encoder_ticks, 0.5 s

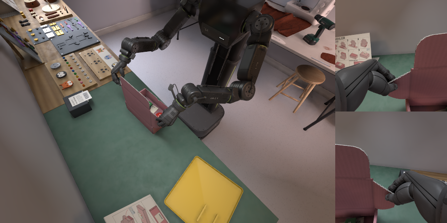R joints 40 13 -16 81 21 -68 47, 684 -155 971, 21 49 -85, 93 -37 1, 0, tips 12 34 105, 17 44 106, 3 45 105, -11 45 103, -23 41 92. L joints 45 25 -34 82 30 -63 62, 681 157 971, 21 -48 -85, -92 -38 -2, 0, tips 12 -32 104, 20 -41 105, 4 -44 104, -10 -44 103, -23 -40 92. Torso joints 764. Base. Camera 935 465 1629, -40 -40 -83, -74 67 4
2498,2199,1869,2971,2289,1274,2581,0,12,34,105,17,44,106,3,45,105,-11,45,103,-23,41,92,2557,2337,1665,2984,2387,1335,2753,0,12,-32,104,20,-41,105,4,-44,104,-10,-44,103,-23,-40,92,764,0,0,2048

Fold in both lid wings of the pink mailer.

2430,2170,1767,3106,1991,1182,2976,0,15,57,94,17,32,101,3,41,103,-10,39,101,-23,42,92,2480,2257,1648,3112,2049,1165,3098,0,15,-52,95,17,-30,101,4,-41,103,-10,-40,101,-24,-41,92,764,0,0,2048
